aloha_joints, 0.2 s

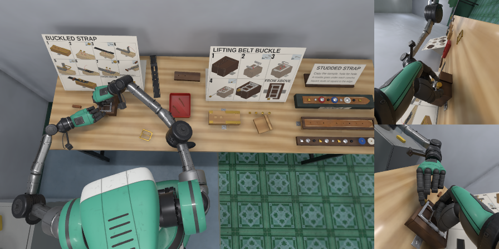R joints 91 1 -65 48 105 -67 -55, 603 148 62, -1 26 -97, -3 97 26, 0, tips 21 44 81, 17 51 125, 6 43 74, -10 40 66, -22 38 60. L joints 45 60 -31 102 126 -50 -97, 560 164 52, 54 -47 -70, 15 87 -47, 14, tips 15 -26 124, 15 -68 126, 6 -43 74, -10 -40 66, -21 -39 59. Torso joints 168. Base. Camera 121 -187 1149, 28 -5 -96, -16 -99 1
[0.788, 1.050, -0.545, 1.777, 2.202, -0.875, -1.692, 0.15, 0.015, -0.026, 0.124, 0.015, -0.068, 0.126, 0.006, -0.043, 0.074, -0.010, -0.040, 0.066, -0.021, -0.039, 0.059, 1.593, 0.017, -1.135, 0.831, 1.837, -1.163, -0.959, 0.00, 0.021, 0.044, 0.081, 0.017, 0.051, 0.125, 0.006, 0.043, 0.074, -0.010, 0.040, 0.066, -0.022, 0.038, 0.060, 0.168, 0.000, 0.000, 0.000]

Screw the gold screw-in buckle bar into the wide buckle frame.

[0.794, 1.047, -0.546, 1.770, 2.202, -0.881, -1.690, 0.15, 0.015, -0.026, 0.124, 0.014, -0.067, 0.125, 0.006, -0.043, 0.073, -0.010, -0.040, 0.066, -0.021, -0.039, 0.059, 1.592, 0.014, -1.136, 0.825, 1.836, -1.164, -0.962, 0.00, 0.021, 0.044, 0.081, 0.016, 0.054, 0.126, 0.006, 0.043, 0.074, -0.010, 0.040, 0.066, -0.022, 0.038, 0.060, 0.168, 0.000, 0.000, 0.000]
